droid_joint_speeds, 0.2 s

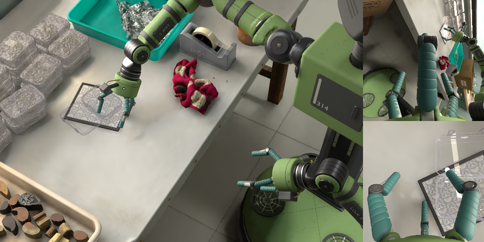R joints 43 103 -68 94 -64 29 -51, 438 -567 40, 61 6 -79, 41 -88 25, 99. L joints 57 28 -50 127 70 -70 98, 411 -72 185, 21 -79 -57, 15 -55 82, 100. Torso joints 599. Camera 1066 294 1423, -44 -40 -80, -65 76 -3

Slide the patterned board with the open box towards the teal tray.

[0.01, -0.01, 0.00, -0.05, 0.04, 0.00, -0.05, 0.02, 0.00, 0.00, 0.00, 0.00, 0.00, 0.00, 0.00, 0.02, 0.000]
